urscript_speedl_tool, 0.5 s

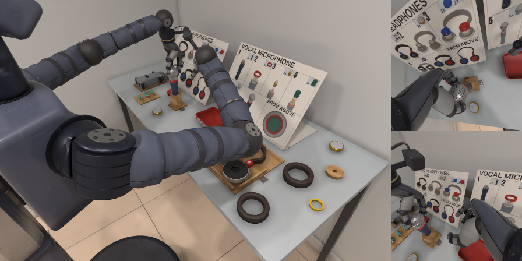R -28 429 905, -49 74 45, 67 0 74, 29, tips 15 16 124, 15 78 126, 6 44 74, -10 40 66, -22 39 60. L -144 457 1003, -29 88 -36, -43 -46 -77, 44, tips 15 -16 124, 24 -74 125, 7 -75 125, -9 -40 58, -21 -40 53. Base. Camera 637, -5 62 78, 100 9 0

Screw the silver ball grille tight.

speedl(in_tool([0.000, 0.000, 0.000, 0.00, 0.00, 0.00]), a=5) # right
rq_move(177) # right
set_thumb([0.000, 0.000, 0.000]) # right
set_index([0.000, 0.000, 0.000]) # right
set_middle([0.000, 0.000, 0.000]) # right
set_ring([0.000, 0.000, 0.000]) # right
set_little([0.000, 0.000, 0.000]) # right
speedl(in_tool([0.003, 0.002, 0.001, 0.13, -0.93, 1.76]), a=5) # left
rq_move(178) # left
set_thumb([0.000, 0.000, 0.000]) # left
set_index([0.000, 0.000, 0.000]) # left
set_middle([0.000, 0.000, 0.000]) # left
set_ring([-0.001, -0.002, -0.004]) # left
set_little([-0.001, -0.003, -0.004]) # left
set_base([0.000, 0.000, 0.000])
